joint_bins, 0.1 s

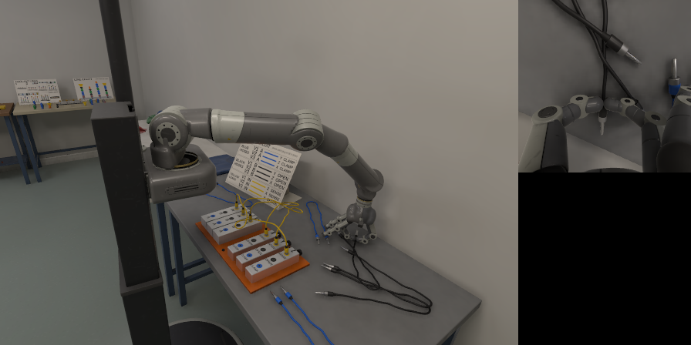R joints 27 85 31 55 -56 59 -143, 730 -141 869, -2 2 -100, -67 74 3, 0, tips 0 -14 159, 30 123 158, 0 9 161, -30 125 157. Torso joints 990. Base. Camera -80 -872 1619, 40 82 -41, 90 -43 3

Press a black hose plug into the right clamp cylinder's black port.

129 124 128 131 128 129 128 0 128 131 126 128 125 130 128 123 124 128 126 129 128 128 128 128
